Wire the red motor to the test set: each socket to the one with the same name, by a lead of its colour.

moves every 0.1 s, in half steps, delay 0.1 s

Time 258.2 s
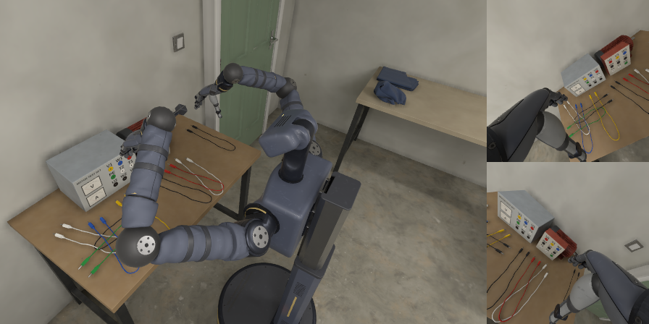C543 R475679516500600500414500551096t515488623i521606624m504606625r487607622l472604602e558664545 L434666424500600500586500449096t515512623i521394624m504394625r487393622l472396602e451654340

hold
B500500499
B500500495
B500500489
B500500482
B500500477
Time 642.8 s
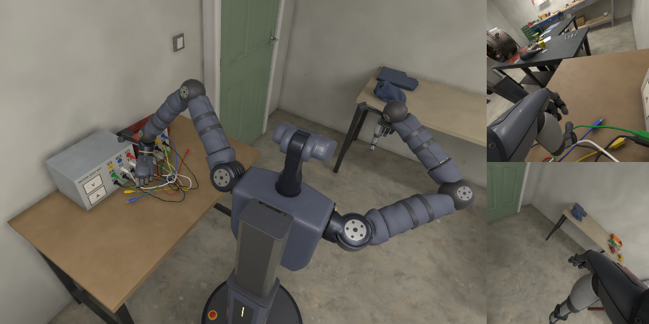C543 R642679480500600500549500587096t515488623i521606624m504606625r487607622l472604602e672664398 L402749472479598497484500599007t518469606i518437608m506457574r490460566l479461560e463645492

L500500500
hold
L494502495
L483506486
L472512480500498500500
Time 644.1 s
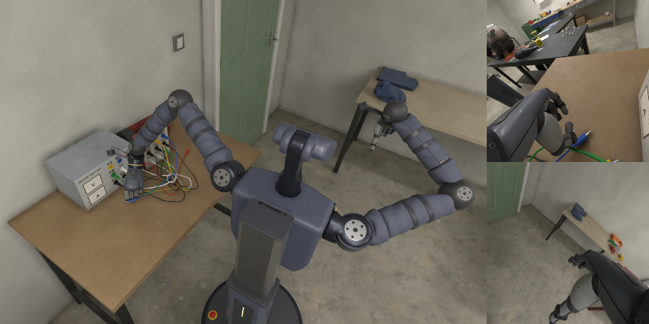C543 R642679480500600500549500587096t515488623i521606624m504606625r487607622l472604602e672664398 L391762464477597496482500598007t518469606i518437608m506457574r490460566l479461560e452655492

L501544508500496500500
L508536519500492500500
L516522531500488500500
L520512536501488498500e497506500
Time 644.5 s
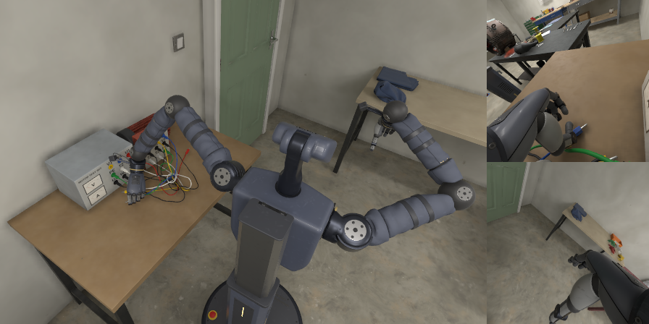C543 R642679480500600500549500587096t515488623i521606624m504606625r487607622l472604602e672664398 L392771468477597494476500597007t518469606i518437608m506457574r490460566l479461560e448663494

L518508532501490498500e495504496
L514506521501494498500e498502499
hold
Lt500499500
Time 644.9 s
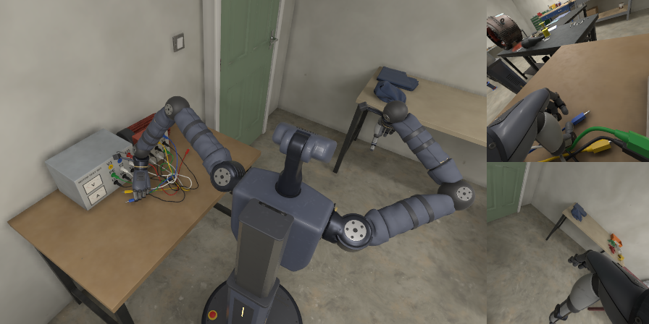C543 R642679480500600500549500587096t515488623i521606624m504606625r487607622l472604602e672664398 L395772472478597494472500596007t518469606i518437608m506457574r490460566l479461560e448664493

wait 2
Lt499500500
L500502500500498500500
L500508500500496500500
L502516501500494500500
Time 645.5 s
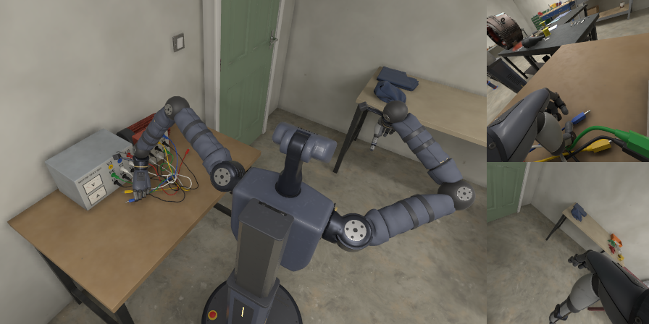C543 R642679480500600500549500587096t515488623i521606624m504606625r487607622l472604602e672664398 L395773472478597494470500595006t517468606i518437608m506457574r490460566l479461560e447664493

L503522503500494500500
L502524501498492499500
L502520501498492499500
L502516501
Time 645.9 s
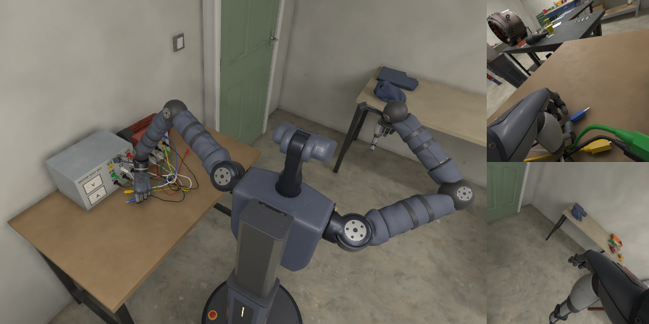C543 R642679480500600500549500587096t515488623i521606624m504606625r487607622l472604602e672664398 L396777473479598492465500594006t517468606i518437608m506457574r490460566l479461560e445667493

L500510500500498500500t500501500
hold
hold
hold
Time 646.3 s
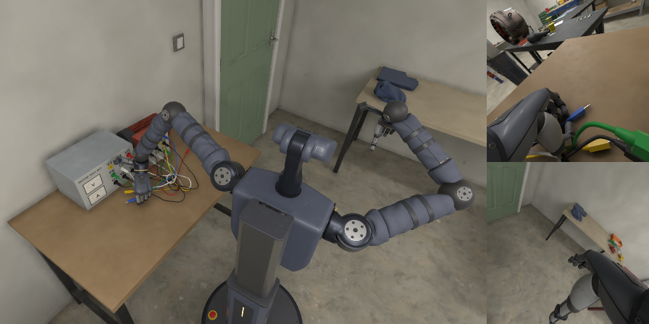C543 R642679480500600500549500587096t515488623i521606624m504606625r487607622l472604602e672664398 L396779473480598492464500593006t517469606i518437608m506457574r490460566l479461560e444669493

hold
hold
hold
L499502502502504501500
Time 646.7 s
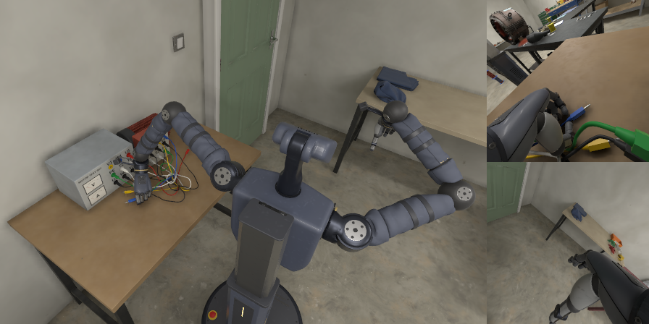C543 R642679480500600500549500587096t515488623i521606624m504606625r487607622l472604602e672664398 L396779473479598492464500593007t517469606i518437608m506457574r490460566l479461560e444669493

L496506502500506503500t500496500i500504500
Lt500495500i500505500
hold
Li501505500
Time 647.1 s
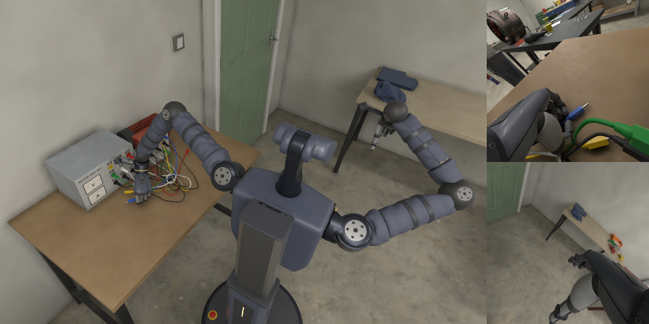C543 R643679480500600500549500587096t515488623i521606624m504606625r487607622l472604602e672664398 L395779473478597493467499594001t518465606i518441608m506457574r490460566l479461560e445669493

Li501505500
Lt500499500i501505500
Lt500499498i500503498
Lt501489494i502511493m500500498r500500497l500499498
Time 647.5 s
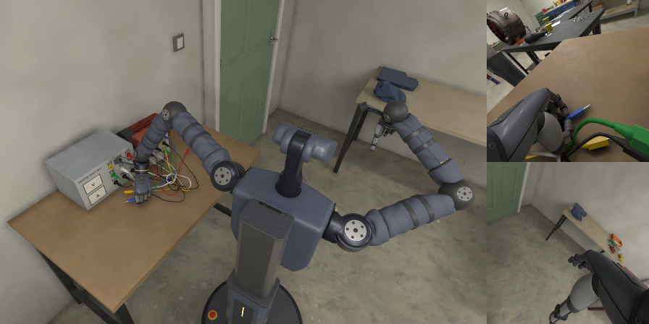C543 R643679480500600500549500587096t515488623i521606624m504606625r487607622l472604602e672664398 L395779473478597493467500594000t518464606i519445608m506457574r490460566l479461560e445669493

Lt503481488i504518487m500500497l501500497
Lt502484491i503515490m500500497r500500497l501500497
L500498500t501489494i502511494m500500497r500500497l501500497
L500486500t501491496i501508496m500500497r500500497
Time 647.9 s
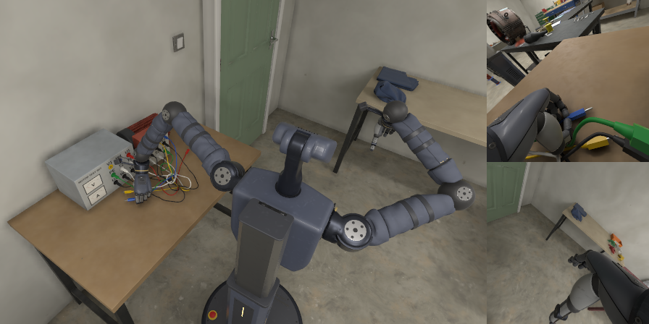C543 R642679480500600500549500587096t515488623i521606624m504606625r487607622l472604602e672664398 L395779473478597493467500594000t517462605i520447607m506457570r490460562l479461556e445669493

L502472501m500500497r500500497l500500498
L503456500501504498500i502509495m500500497r500500497l500500498
L507444498501508498500
L512434494504518498500t502490495m500500497r500499497l500499498
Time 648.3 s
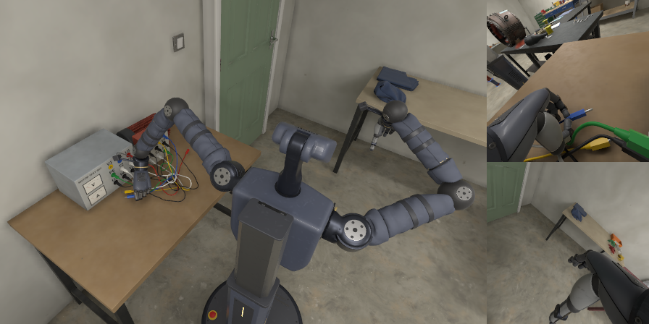C543 R642679480500600500549500587096t515488623i521606624m504606625r487607622l472604602e672664398 L396773473479597494469499595000t517463606i519447607m507456567r490460559l479461554e447665493

L516430493508526496500
L517426495508532496500
L516422500507532495500t502488493i503512493m500499498r499499499l500499499
L511412509505524497500t502486492i503514492
